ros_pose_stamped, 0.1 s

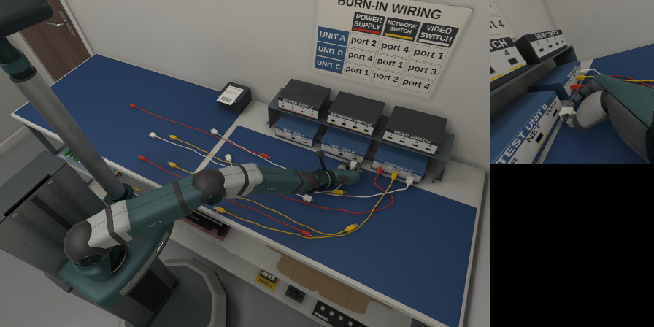R 564 707 891, -3 89 -45, 100 4 0, 7, tips 15 31 124, 16 61 125, 7 45 63. Base. Camera 638 -45 1819, -37 50 -78, 86 49 -10
pose: {position: {x: 0.5641, y: 0.7069, z: 0.8907}, orientation: {x: -0.590, y: -0.615, z: -0.364, w: 0.377}}
gripper: {position: 0.0073}
thumb: {thumb_x: 0.0155, thumb_y: 0.0305, thumb_z: 0.1242}
index: {index_x: 0.0157, index_y: 0.0609, index_z: 0.1250}
middle: {middle_x: 0.0068, middle_y: 0.0447, middle_z: 0.0626}
base: {forward: 0.0000, left: 0.0000, turn_left: 0.000}

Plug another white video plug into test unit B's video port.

pose: {position: {x: 0.5620, y: 0.7093, z: 0.8905}, orientation: {x: -0.590, y: -0.612, z: -0.363, w: 0.381}}
gripper: {position: 0.0000}
thumb: {thumb_x: 0.0173, thumb_y: 0.0474, thumb_z: 0.1191}
index: {index_x: 0.0183, index_y: 0.0451, index_z: 0.1201}
middle: {middle_x: 0.0068, middle_y: 0.0448, middle_z: 0.0625}
base: {forward: -0.0002, left: 0.0000, turn_left: 0.000}
